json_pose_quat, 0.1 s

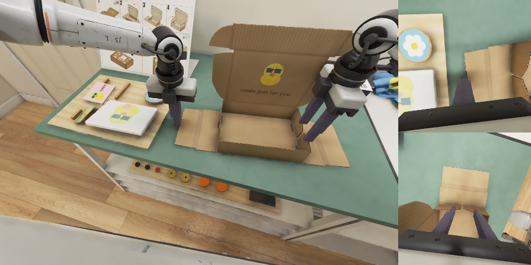R 500 -249 847, -2 0 -100, -100 1 2, 56. L 508 146 795, 0 0 -100, 1 -100 0, 0. Base. Head 9 53. Camera 141 13 1234, 60 10 -79, 16 -99 0
{"right": {"position": [0.500, -0.249, 0.847], "rotation": [0.007, 0.703, -0.711, -0.004], "gripper": 0.056}, "left": {"position": [0.508, 0.146, 0.795], "rotation": [0.002, -1.000, -0.005, -0.001], "gripper": 0.000}, "base": [0.000, 0.000, 0.000], "head": [0.159, 0.917]}

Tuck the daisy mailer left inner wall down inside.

{"right": {"position": [0.503, -0.249, 0.832], "rotation": [0.001, 0.702, -0.712, 0.000]}, "left": {"position": [0.508, 0.145, 0.802], "rotation": [-0.064, -0.997, -0.040, 0.002]}}
